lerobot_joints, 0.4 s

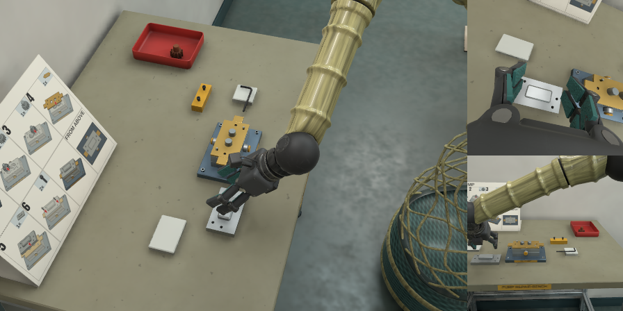R joints 122 -13 51 72 94 65 101, 885 250 87, 62 -23 -75, -34 -94 1, 76. Torso joints 504. Camera 931 1039 1132, -5 -65 -76, -100 8 0
{"j1.pos": 121.9, "j2.pos": -13.2, "j3.pos": 50.6, "j4.pos": 71.5, "j5.pos": 94.3, "j6.pos": 65.1, "j7.pos": 100.8, "grip.pos": 68, "t1.pos": 504.5}

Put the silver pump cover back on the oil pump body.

{"j1.pos": 121.4, "j2.pos": -13.8, "j3.pos": 50.0, "j4.pos": 71.6, "j5.pos": 93.4, "j6.pos": 64.7, "j7.pos": 102.8, "grip.pos": 68, "t1.pos": 504.5}
